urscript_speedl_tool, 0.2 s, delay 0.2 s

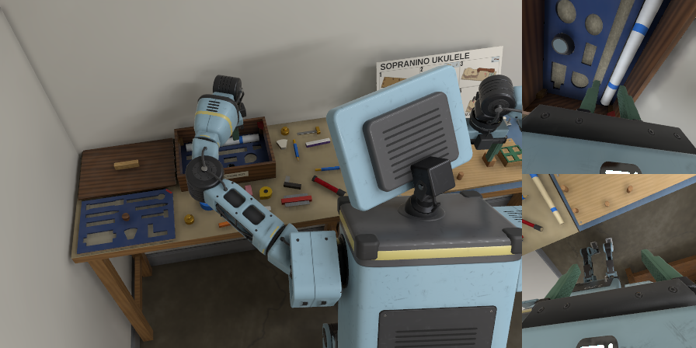R 501 911 762, 0 100 0, 100 0 3, 110. L -121 1092 1039, 1 99 10, -31 -9 95, 33. Base. Camera 1183, -2 79 62, 100 3 0

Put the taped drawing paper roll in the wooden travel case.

speedl(in_tool([0.000, 0.000, 0.000, 0.00, 0.00, 0.00]), a=5) # right
rq_move(0) # right
speedl(in_tool([-0.190, -0.176, -0.005, 0.03, 0.09, -0.81]), a=5) # left
rq_move(178) # left
set_base([0.000, 0.000, 0.00])
